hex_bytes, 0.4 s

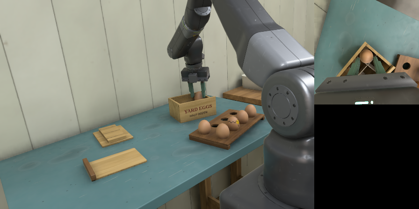R 144 324 1097, 8 98 18, 91 0 -42, 40. Base. Camera 405, -3 30 95, 99 11 0

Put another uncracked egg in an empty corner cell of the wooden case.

7CC7FE8EB8028158019C2800800800
